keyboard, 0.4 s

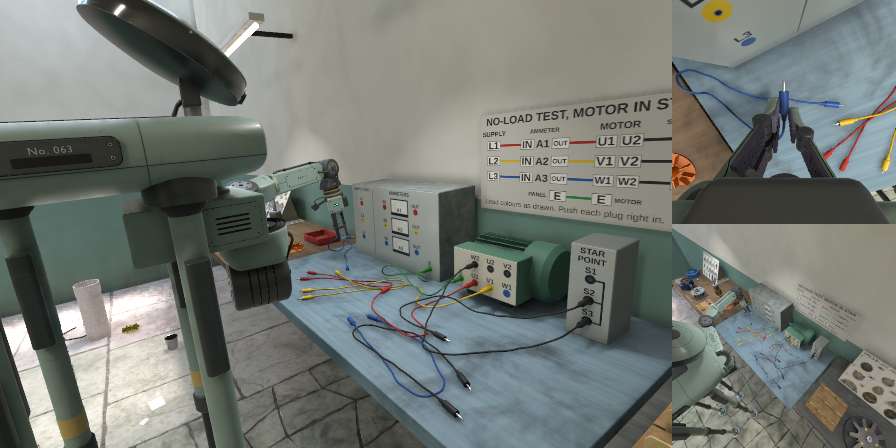R -4 332 1257, 16 99 2, 13 0 -99, 11. Base. Camera 437, -2 23 97, 100 8 0

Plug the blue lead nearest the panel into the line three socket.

> d15 r2 w12 q19 x11
